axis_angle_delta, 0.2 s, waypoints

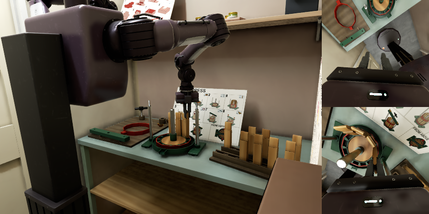R 553 -122 177, 7 4 -100, 59 -81 0, 8. L 332 137 480, 0 0 -100, -63 -78 0, 34. Base. Camera -443 -628 495, 81 54 -23, 54 -84 -5

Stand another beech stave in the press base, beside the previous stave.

right position: 0.1 -0.3 -0.9; rotation: 0.98 0.21 -0.03 0.4; gripper: 0.0
left position: 0.0 0.0 0.0; rotation: 0.84 0.54 0.06 0.1
base: 0.0 0.0 0.0
